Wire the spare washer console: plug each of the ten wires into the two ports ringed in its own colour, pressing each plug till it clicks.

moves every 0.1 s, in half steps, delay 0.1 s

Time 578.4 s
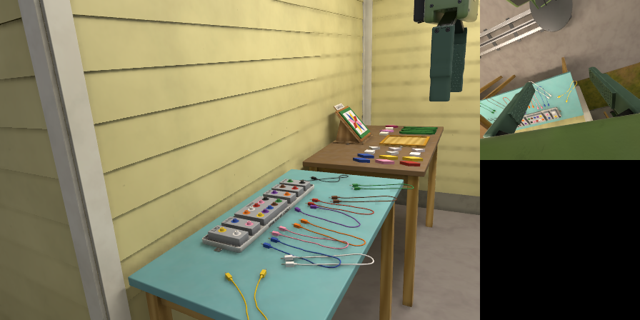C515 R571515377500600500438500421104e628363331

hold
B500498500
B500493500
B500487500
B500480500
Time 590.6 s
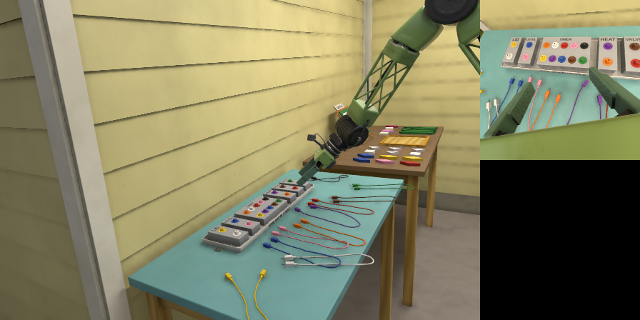C515 R548605562429568517524501597100e647469508

R574524572502516518460
R574548572504518517460
R560576561506518513460
R532590536507514507469
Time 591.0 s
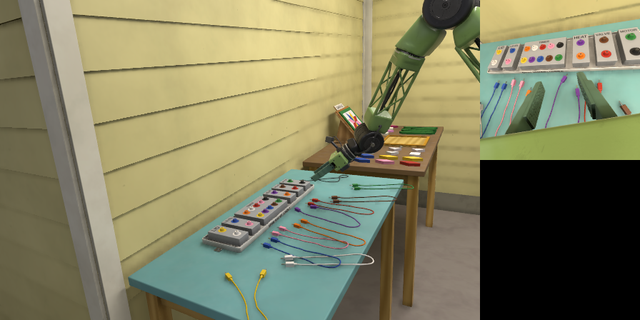C515 R563613576424559528536503593046e648475522

R514588515507510503500
R504576502503506498500
R500558500
R501530497499500498500
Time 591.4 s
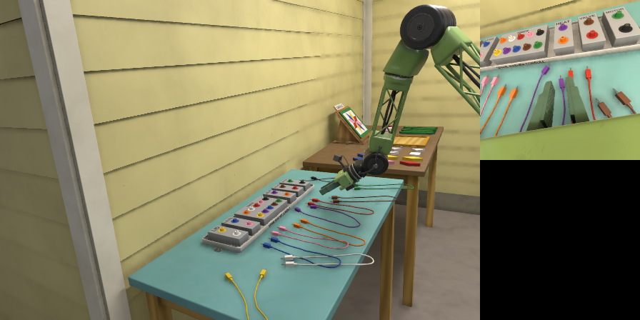C515 R566631580425557534542500591022e639486532

hold
R500500500
hold
hold
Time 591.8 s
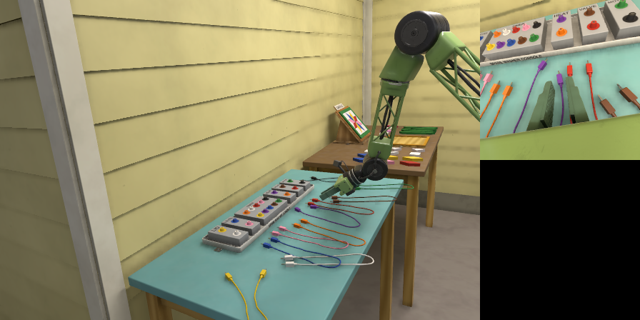C515 R566633580425557534542500591022e638487533

hold
hold
R482510505
R463522509
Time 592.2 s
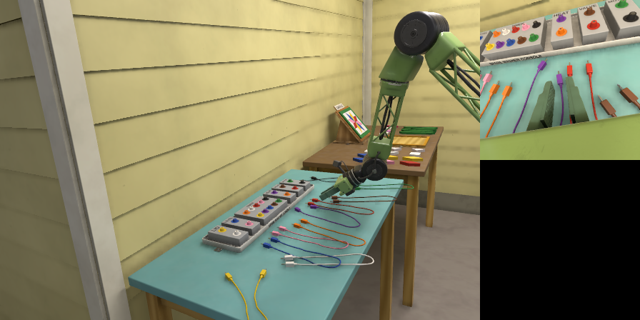C515 R566633580425557534542500591022e637488533

R457534511500502500500
R468534509
R478530507
R490524506
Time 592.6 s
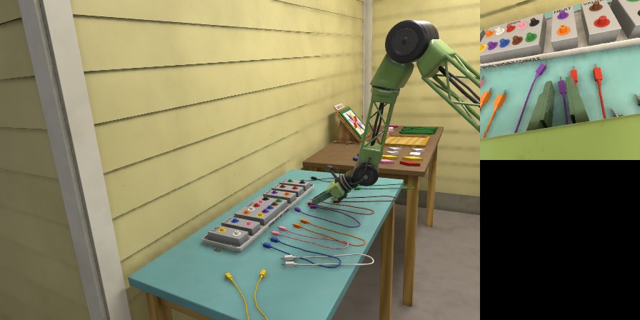C515 R558640582426557534542500591022e630495536

R497512502
hold
hold
R500500500499500498478
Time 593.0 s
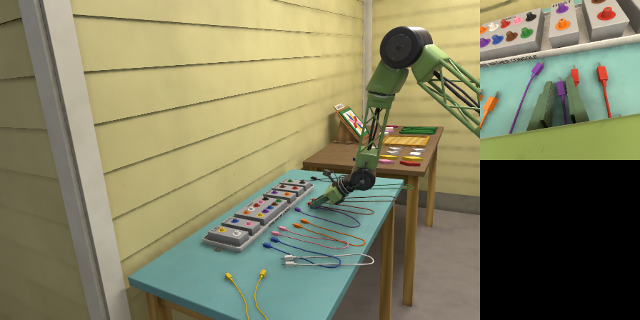C515 R557643582426557535542500591022e629496536

hold
R500500500500500500500
hold
hold
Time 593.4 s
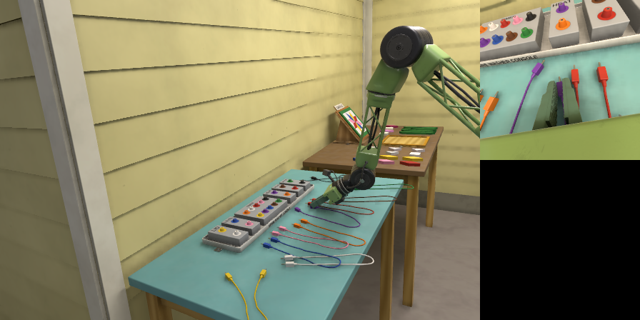C515 R557643582426558534542500591011e629496536

hold
hold
hold
R493472504504500500500
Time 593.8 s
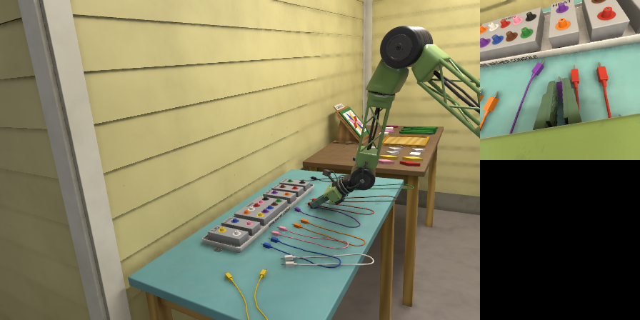C515 R557643582426558534542500591011e629496536

R488444508509498499500
R488436508512492485500
R489448509516486469500
R490454506516484462500
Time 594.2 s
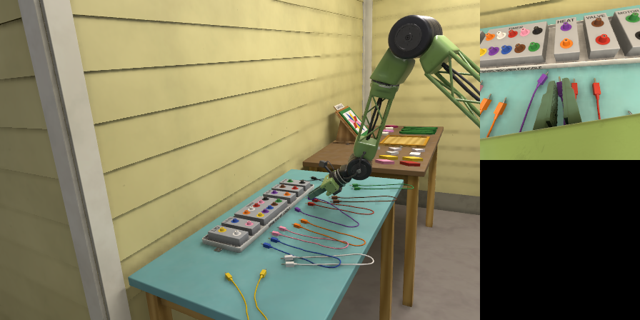C515 R555631584431563535536488592011e634487528

R490458506515484460500
R486462509515484457500
R485464510514484458500
R484472512510486463500
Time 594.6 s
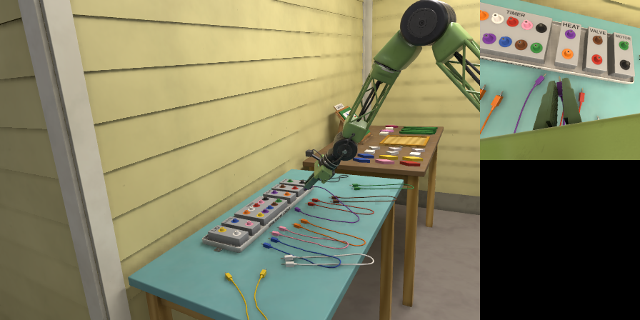C515 R552622586448578535517469594011e636480519

R485480517510488467500
R481482515508488469500
R476482518505488463500
R472484523505486459500
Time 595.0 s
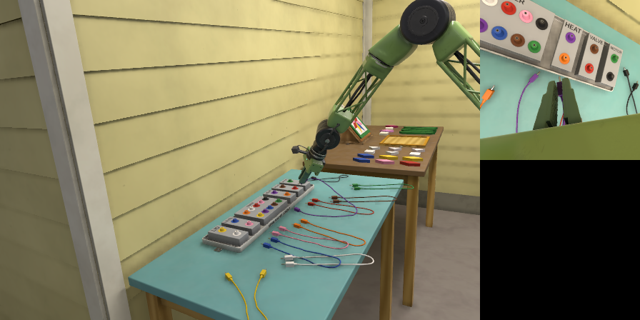C515 R548618589466587536499462592011e633481516

R468492525505486456500
R469494527504486455500
R469496527503488456500
R468498525501490457500
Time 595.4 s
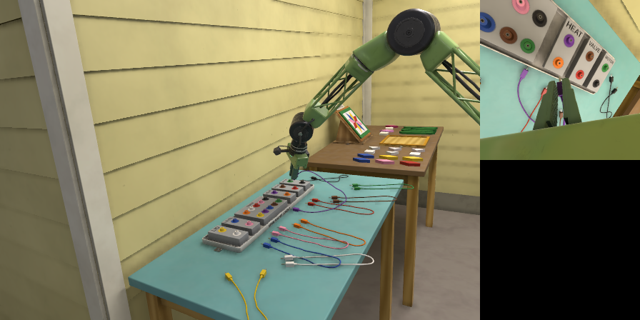C515 R541616595493593535477464590011e621490518

R468498525499490458500
R470498524498490459500
R472498523497492462500
R473498524495496463500
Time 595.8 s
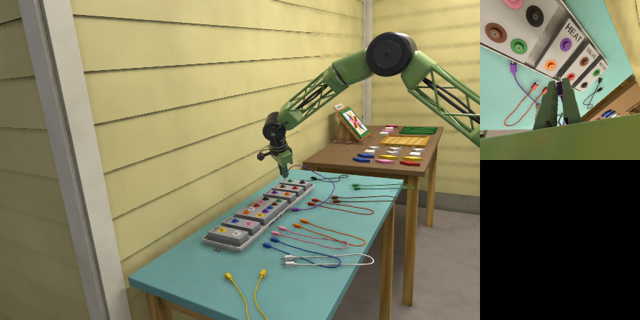C515 R534616600519592534460476589011e608504522

R475500523493498467500
R473504522492498469500
R474506519493498471500
R474518519494500475500
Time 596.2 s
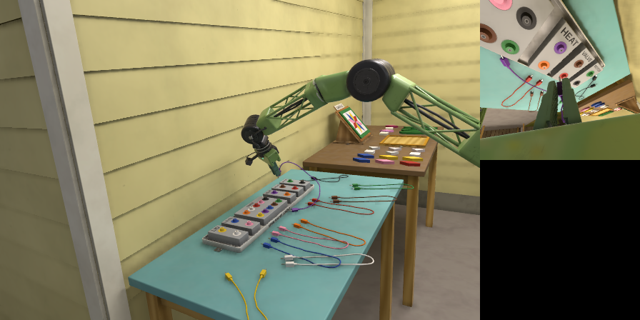C515 R528616605540587529455492589011e595523528

R479534518494500483500
R484548515495500489500
R491554508497500492500
R498546501500500496500
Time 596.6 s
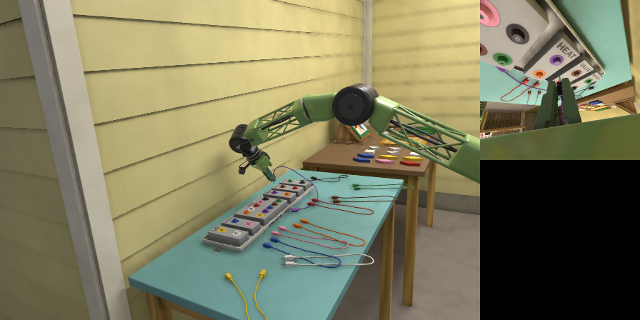C515 R525625608549584525455500589011e587539532

R502524499499500498500
hold
hold
hold
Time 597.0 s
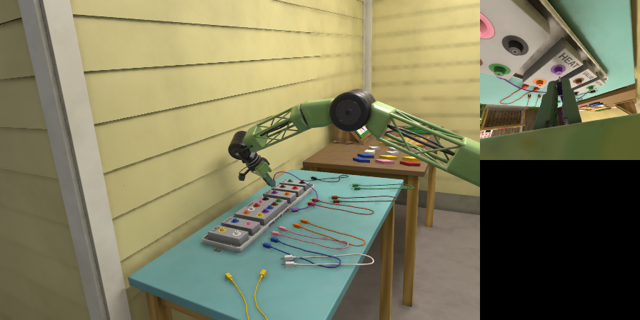C515 R525628608549583525455500589011e586540533

hold
hold
R500506500
R500510500
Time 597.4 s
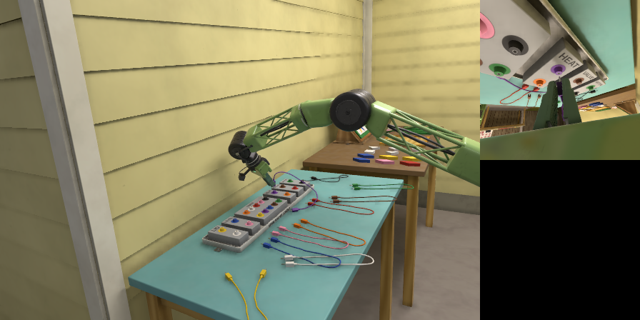C515 R525628608549583525455500589011e586541533

R500514500
R500512500
R498512501
R498514501
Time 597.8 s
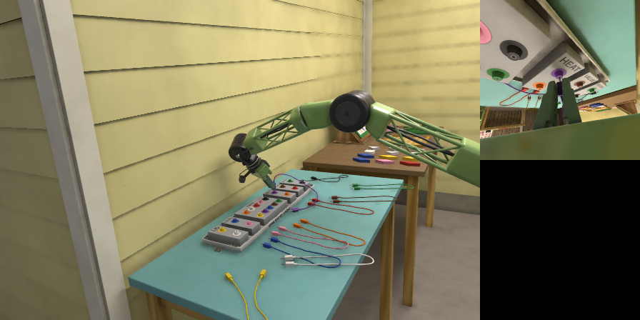C515 R525631608550583525455501589011e586542533

hold
hold
R497504499
hold
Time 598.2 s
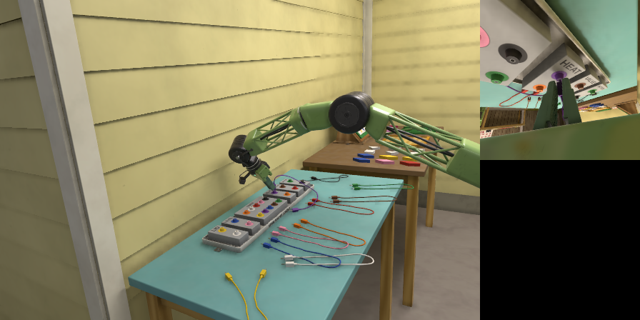C515 R525632608550583525455501589011e586542533

hold
R498510501
R498518501
R498520501
R497522499
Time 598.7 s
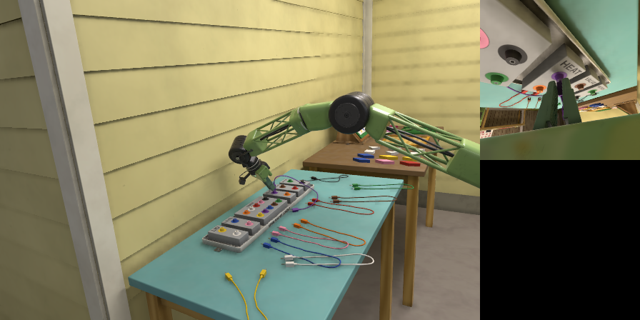C515 R525633608550583525455500589011e585543533

R497524499
R497528499
hold
R498528501
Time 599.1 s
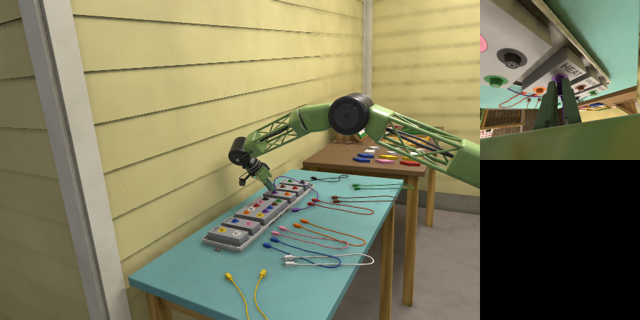C515 R525633608551582526455500589011e585544533

hold
hold
R498512501
R498500501
R498496501
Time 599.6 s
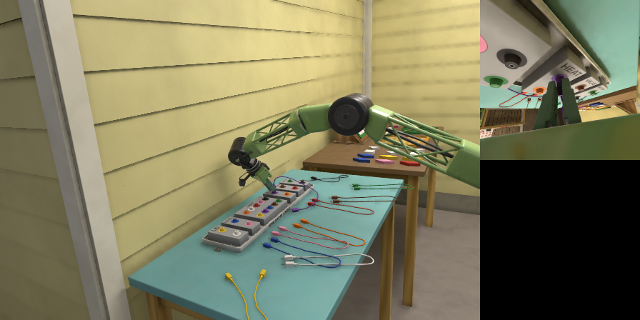C515 R525633608551582525455500589011e585543533

hold
R497496499
hold
R500500500500500500500
hold
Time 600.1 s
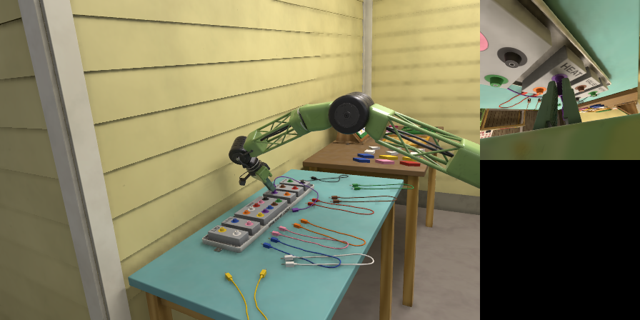C515 R525633608550583525455501589011e586543533

hold
hold
R500500500500500500511
hold
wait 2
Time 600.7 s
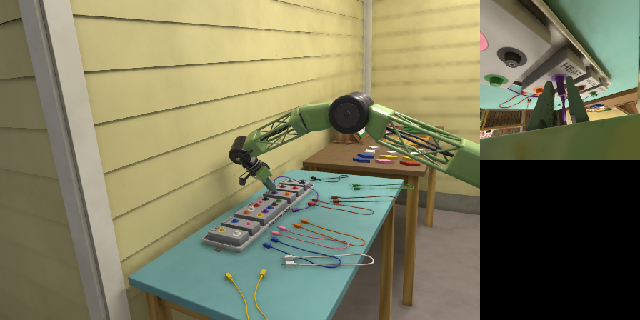C515 R525633608550583525455501589022e586543533

R500498500500500500504
R491476496502498503500
R477448491504498507500
R475424490512496516500
